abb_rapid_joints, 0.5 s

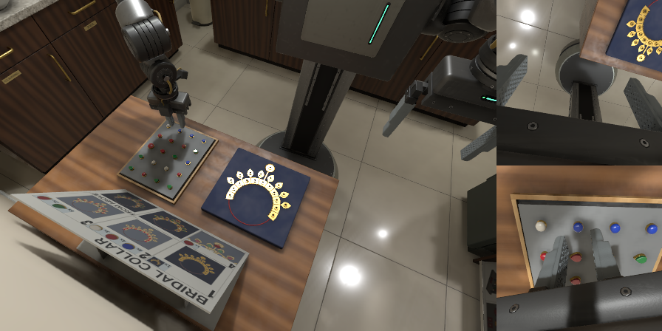R joints 109 59 -127 121 -68 -2 137, 413 -405 68, -1 0 -100, -18 98 0, 27. L joints 142 18 -122 97 -72 46 163, 500 180 382, 0 0 -100, 0 -100 0, 110. Torso joints 687. Base. Camera 826 -6 679, -49 -17 -85, -37 93 3
T_ROB_R: MoveAbsJ [108.7,59.1,-126.9,120.5,-67.8,-1.6,137.4], vmax, fine, tool0;
T_ROB_R: g_MoveTo 26.6;
T_ROB_L: MoveAbsJ [141.7,18.2,-121.7,97.4,-72.0,46.5,162.7], vmax, fine, tool0;
T_ROB_L: g_MoveTo 110.0;
Set_torso [687.2];
Set_base [0.0,0.0,0.0];

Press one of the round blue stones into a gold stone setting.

T_ROB_R: MoveAbsJ [106.5,59.4,-125.9,120.3,-67.4,-3.3,136.4], vmax, fine, tool0;
T_ROB_L: MoveAbsJ [141.7,18.0,-121.7,97.3,-72.1,46.5,162.7], vmax, fine, tool0;
